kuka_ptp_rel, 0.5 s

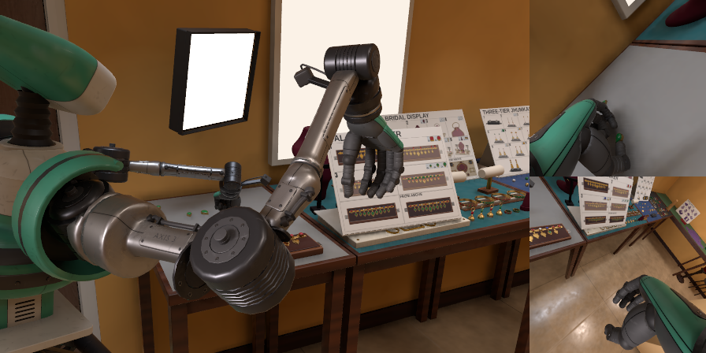R joints 126 85 -78 100 -88 102 -166, 420 -442 338, -19 0 -98, 98 0 -19, 36, tips 15 21 124, 21 72 125, 4 72 125, -12 73 122, -27 75 109. L joints 82 16 -82 54 34 -88 99, 682 189 2, 4 6 -100, -53 -84 -7, 13, tips 18 -27 106, 18 -67 108, 7 -43 73, -10 -40 64, -22 -40 57. Torso joints 221. Base. Camera -219 -862 600, 67 67 -31, 71 -70 2

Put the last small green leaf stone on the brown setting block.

R: GRIP(36.3)
L: PTP_REL {A1 0.57, A2 0.15, A3 0.45, A4 0.51, A5 0.11, A6 -0.84, A7 -0.44}
L: GRIP(12.7)
L: SET_ring({ring_x 0.2, ring_y 0.4, ring_z 1.1})
L: SET_little({little_x 1.0, little_y 0.6, little_z 1.5})
